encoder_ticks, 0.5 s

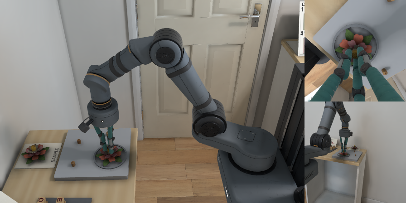R joints 29 -23 22 104 -17 64 65, 544 -106 65, -1 0 -100, 100 4 -1, 15. Torso joints 689. Base. Camera 375 697 871, 1 -80 -60, -100 1 -2
2374,1781,2299,3232,1854,2771,2789,15,689,0,0,2048

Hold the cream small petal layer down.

2375,1780,2301,3236,1856,2764,2791,25,689,0,0,2048
